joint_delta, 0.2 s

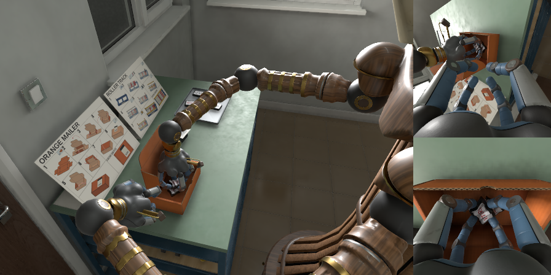R joints 21 83 -95 84 83 -84 22, 734 -9 854, 0 0 -100, 74 67 0, 46, tips 0 -31 179, 30 0 178, 1 35 179, -30 0 178. L joints 53 77 -76 85 115 -81 -17, 747 206 1024, -3 -71 -71, -68 53 -50, 34, tips 0 27 178, 26 0 178, 0 -27 179, -27 0 179. Torso joints 263. Base. Camera 410 681 1783, 20 -72 -67, -97 -25 -2

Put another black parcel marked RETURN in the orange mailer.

R500500500500500500500485t500504499i498500499m500495498r502500499 L500500500500500500500501t500500500i500500500m500500500r500500500 B500500500
